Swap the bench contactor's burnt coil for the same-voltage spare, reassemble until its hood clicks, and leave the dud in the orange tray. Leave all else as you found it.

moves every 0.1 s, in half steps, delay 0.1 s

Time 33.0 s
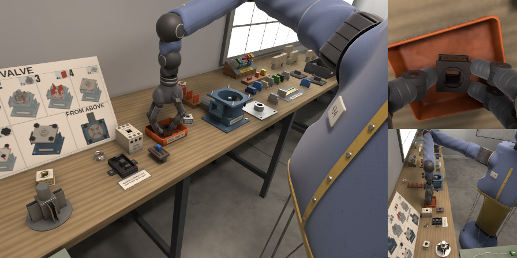C533 R488632460500600500410501456036t500471676i515529678m485530678e558508531

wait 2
Rt500510497i500491497m500490497
R500500496t500503499i500497499m500497499
Rt500499500i500501500m500501500
Rt500498500i500503500m500503500
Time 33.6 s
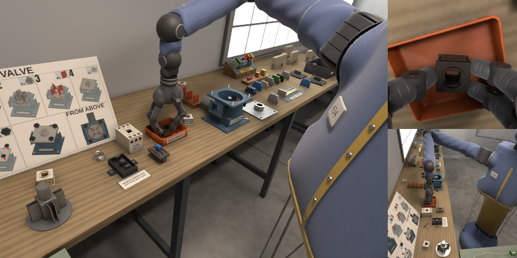C533 R488632460500600500410500456037t500471676i515529678m485529678e558509531

R502498498t500497500i500504500m500504500
Rt500496500i500505500m500505500
Rt500494500i500505500
Ri500503500m500503500
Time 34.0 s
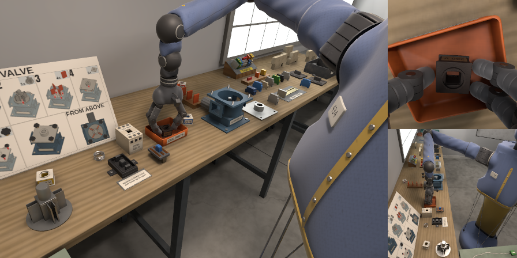C533 R488633460500600500410500456045t500466676i515534678m485534678e558509531

hold
R502488498t500492500i500507500m500507500
R502472498i500507500m500507500
R502444496502506500500
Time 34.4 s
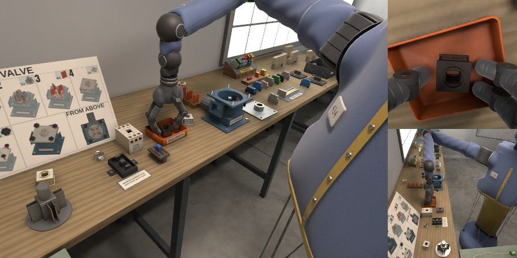C533 R488631460500600500410500456057t500460677i515539678m485538678e559508531

R502416496504516500500e514472499
R502396496506526503500e515460495
R507386493510532503500e509454493
R513394491510532501500e503456490
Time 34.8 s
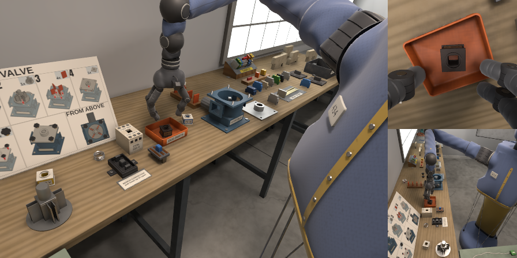C533 R489614460499600503405500469064t500456676i515542678m485542678e562503531

R517412490508528499500e503448488
R519424490506524499500e508434485
R523426488506524501500e510424477
R528420485508524501500e514418475
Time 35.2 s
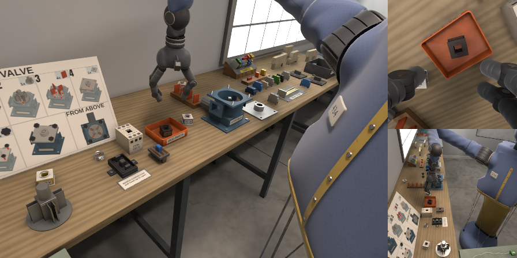C533 R492596459499600509401500488065t500456676i515542678m485542678e563491528

R530422485508524501500e517420474
R523436486506520499500e514434477
R517456490504514498500e512458485
R509478495e509484495
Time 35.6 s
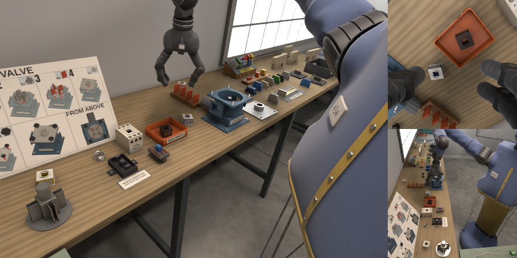C533 R497582456500599514400500504065t500456676i515542678m485542678e566473523

hold
hold
hold
B500499499
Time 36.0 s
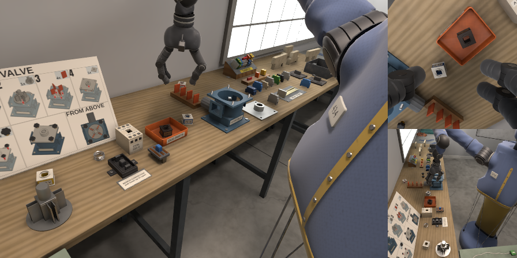C533 R498580456501599514400500506065t500456676i515542678m485542678e566471521

B494494492
B484485478
B474475463
B466468452
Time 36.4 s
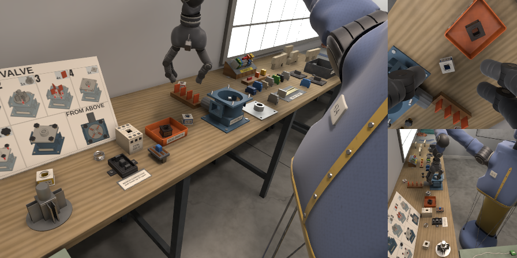C533 R506580463502599515400501510065t500456676i515543678m485542678e575471525

B463465448
B465466451
B471472459
B480481472
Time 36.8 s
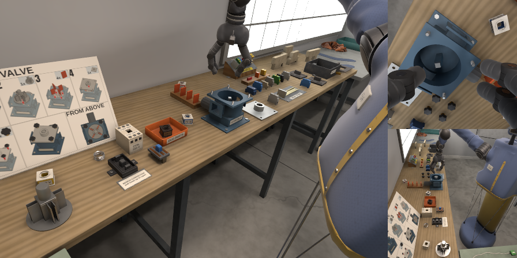C533 R545580490503599513403500524065t500456676i515543678m485542678e619471539

B491492487
hold
hold
hold
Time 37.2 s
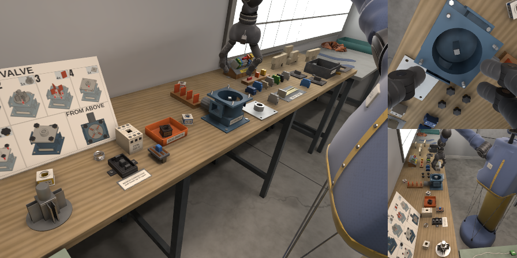C533 R552580493504599514404500527065t500456676i515543678m485542678e633470542

hold
hold
hold
hold
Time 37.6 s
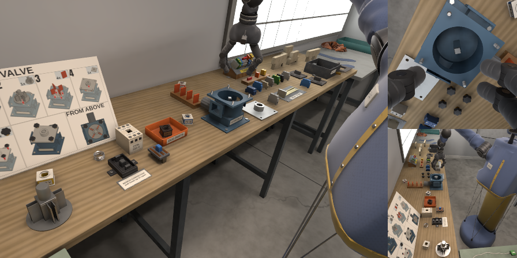C533 R553580494504599513404500527065t500456676i515543678m485542678e634471543

hold
hold
R502498500
R495496512
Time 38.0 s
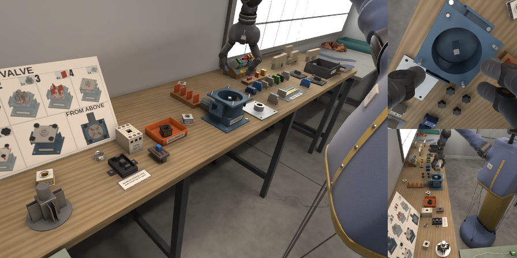C533 R552580494504599514404500527065t500456676i515543678m485542678e634470543

R484496525
R467498549498498500500e509514507
R453498570498496502500e511516507
R446498583498494502500e507520509
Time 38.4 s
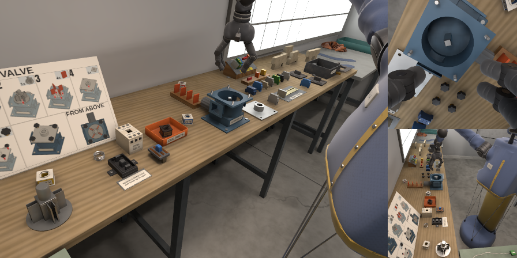C533 R547580502504599512404501526065t500456676i515543678m485542678e634472543

R443500587496494502500e499522510
R441502589496494502500e493520509
R441504589498494502500e487516507
R441508589498494504500e481514504
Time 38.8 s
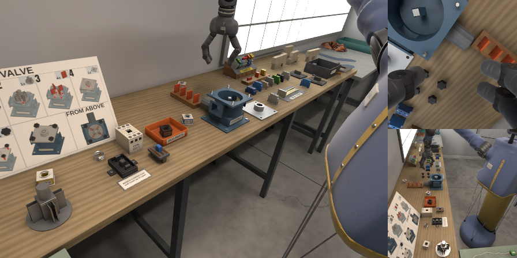C533 R535581521503600509402501522065t500456676i515543678m485542678e633474544

R441510589498494504500
R443514589498494502500
R443518587498494502500
R443524587498494504500e456512500
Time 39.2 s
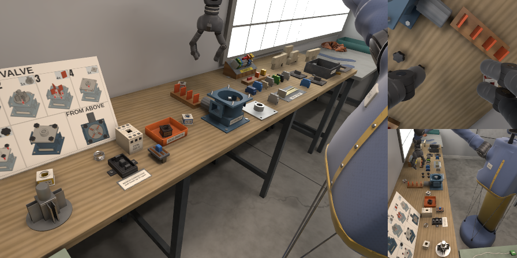C533 R523584540503600505402502518065t500456676i515543678m485542678e627476545

R443530585498494504500e452512497
R446536581498494504500e444516497
R448544579498494504500
R451554572
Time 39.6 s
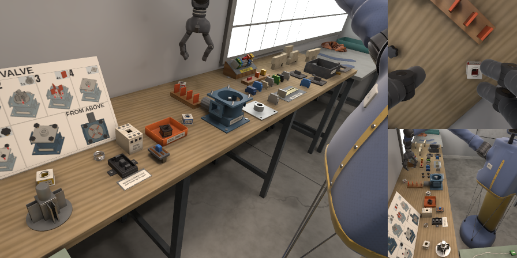C533 R511592558501600502401501514065t500456676i515543678m485542678e617478544

R455566566500496502500
R462578555500496502500e438544500
R470586543e446548501
R479586528502498502500e463564508
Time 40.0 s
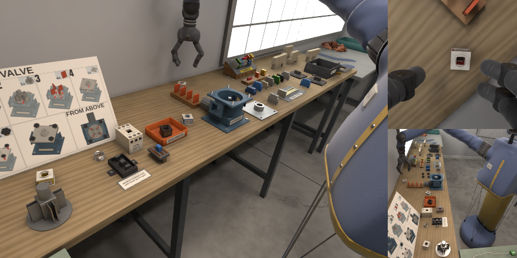C533 R502607572501600500401501511065t500456676i515543678m485542678e604485543

R487576513e480578516
R496556504e494574518
R500536500e501560514
R502516496500500502500
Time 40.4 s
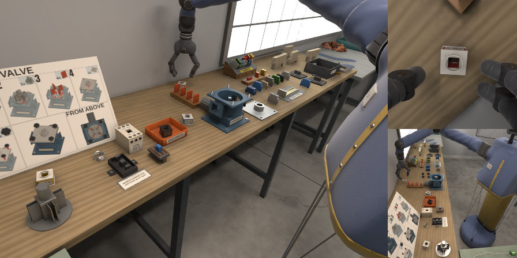C533 R500622576501600500401501511065t500456676i515543678m485542678e599498546

hold
hold
hold
R500496498
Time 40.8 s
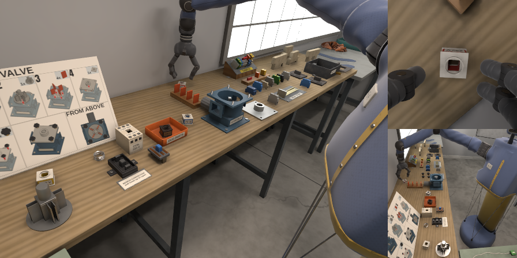C533 R500624575500600500401500511065t500456676i515543678m485542678e600502547

hold
R502496498
R504496498
hold
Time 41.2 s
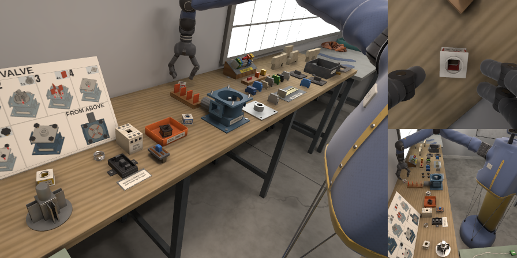C533 R500624576500600500401500511065t500456676i515543678m485542678e600502547

hold
R500496498
hold
R500508496t500505500i500495500m500495500
R499528494e489540505
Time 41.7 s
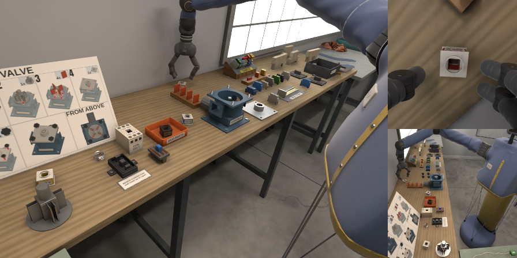C533 R500624576500600500401500511065t500456676i515542678m485542678e600502547

R497542494t500505500i500495500m500495500e487548505
R500544496t500502500i500499500m500498500
R500528496t500507499i500495499m500495499
R502510496t500503500i500497500m500497500
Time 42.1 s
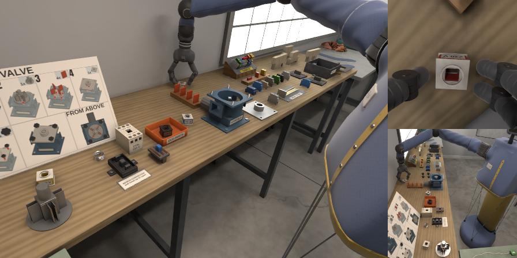C533 R499632575500600500401500511055t500461677i515538678m485538678e599508548

Rt500508498i500493499m500493499
Rt500498501i500501501m500501501
hold
Rt500503501i500496501m500496501
Rt500505500i500495500m500495500
